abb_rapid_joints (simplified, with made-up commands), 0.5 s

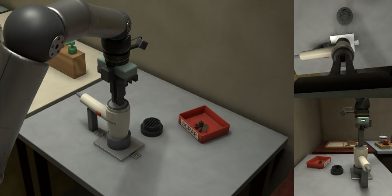R joints 21 26 41 96 -18 65 -154, 544 85 167, 0 0 -100, -3 -100 0, 12. Torso joints 429. Camera -128 -620 804, 63 56 -55, 67 -74 2
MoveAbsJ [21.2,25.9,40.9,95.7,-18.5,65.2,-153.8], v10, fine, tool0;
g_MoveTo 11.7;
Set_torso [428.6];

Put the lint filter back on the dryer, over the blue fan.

MoveAbsJ [21.3,25.8,41.0,95.7,-18.4,65.3,-153.9], v10, fine, tool0;
g_MoveTo 25.7;
